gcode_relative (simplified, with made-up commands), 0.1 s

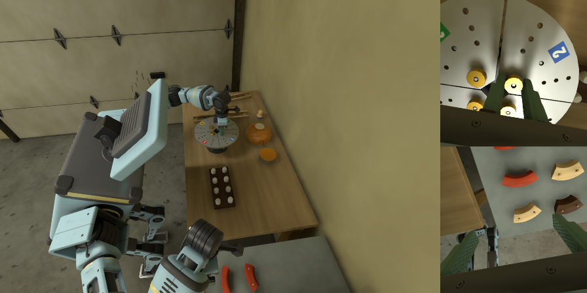R 420 -362 1026, 1 0 -100, 0 -100 0, 110. L 561 300 942, 0 0 -100, -6 -100 0, 25. Base. Camera 429 -549 1769, 10 66 -74, 99 -15 0

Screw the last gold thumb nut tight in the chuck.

T2 G91 G1 X0.0 Y0.0 Z0.0 A-0.2 B0.0 C-6.6 S0.0
